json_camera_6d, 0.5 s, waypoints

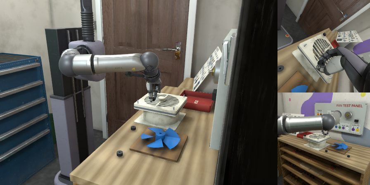R 58 24 922, 0 95 32, 34 -30 89, 14, tips 13 25 104, 20 51 104, 5 53 105, -8 36 47. Base. Camera 463, 0 -94 -33
{"arm": {"position": [0.058, 0.024, 0.922], "rotation": [-0.941, -0.111, 0.319, 0.338, -0.303, 0.891], "gripper": 0.014, "thumb": [0.013, 0.025, 0.104], "index": [0.020, 0.051, 0.104], "middle": [0.005, 0.053, 0.105], "ring": [-0.008, 0.036, 0.047]}, "base": [0.000, 0.000, 0.000]}

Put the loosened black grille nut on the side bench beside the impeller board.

{"arm": {"position": [-0.028, 0.081, 0.870], "rotation": [-0.503, -0.285, 0.816, 0.864, -0.161, 0.477], "gripper": 0.000, "thumb": [0.013, 0.036, 0.101], "index": [0.019, 0.048, 0.103], "middle": [0.005, 0.046, 0.102], "ring": [-0.008, 0.036, 0.047]}, "base": [0.000, 0.000, 0.000]}
